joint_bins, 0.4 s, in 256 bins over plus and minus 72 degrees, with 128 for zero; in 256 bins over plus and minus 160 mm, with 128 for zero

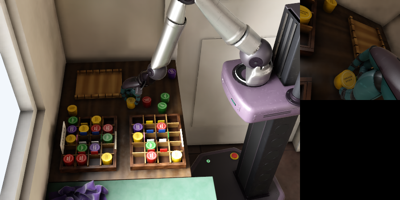R joints 23 49 8 116 41 -26 -24, 504 -162 49, 1 0 -100, 77 -63 0, 21, tips 15 21 125, 15 72 125, 7 44 69, -10 40 61, -21 39 55. Torso joints 764. Base. Camera 687 1018 1287, -15 -68 -72, -98 22 0

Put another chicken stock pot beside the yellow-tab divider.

114 112 117 134 149 138 117 18 128 128 128 128 128 128 128 128 126 128 129 127 128 129 127 128 128 128 128
